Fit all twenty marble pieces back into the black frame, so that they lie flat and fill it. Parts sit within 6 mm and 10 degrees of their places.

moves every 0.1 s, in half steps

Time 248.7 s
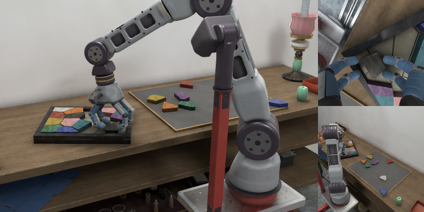C522 R465646564514599494412515545050t518467633i518533632m482533632r482466633e537542549

R508498497500518500500
R514500493
R520500489
R522500487500500500500
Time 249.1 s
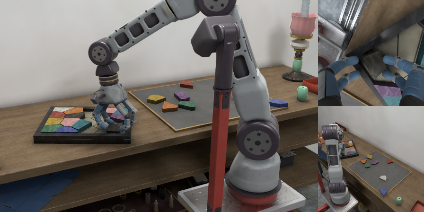C522 R468646562514599493415515550050t518467633i518533632m482533632r482466633e539541549

R520498489
R516500492
R509500495
R505500498
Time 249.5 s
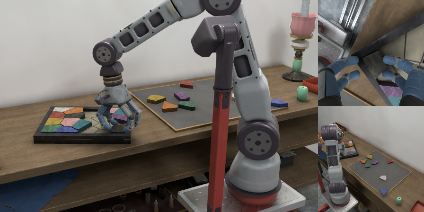C522 R471646560514599493415515550050t518467633i518533632m482533632r482466633e543540548

hold
hold
hold
R498496499t500497504i500503505m500503504r500497504
R496490500t500493509i500507510m500507509r500494509
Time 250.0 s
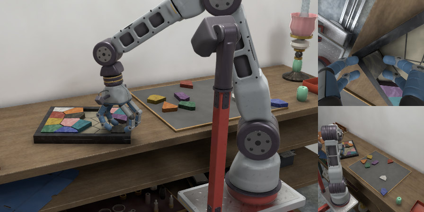C522 R471646560514599493415515550051t518467633i518533632m482533632r482466633e543540548

R497476501t500491511i500504510m500509512r500496510
R502464505i500505508m500506508r500495508
R513464527502498501500t500496504i500503504r500497504
R524472553501494503500t500500501
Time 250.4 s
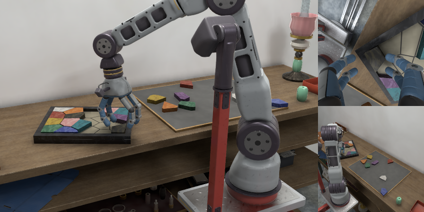C522 R472639563513599494414515549069t518457645i518542645m482543645r482458644e546539548

R538484576501492503500
R546492590501490503500
R547498597501490503500
R547498597503490503500
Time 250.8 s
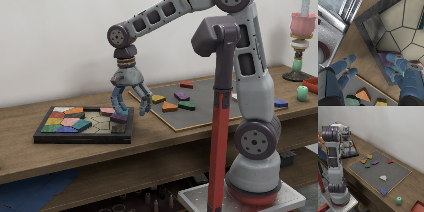C522 R481637581511599495411513543069t518458645i518543645m482543645r482458645e552537551

R549500598503488503500
R550500596503488503500
R548500595502490501500
R548500595504490502500
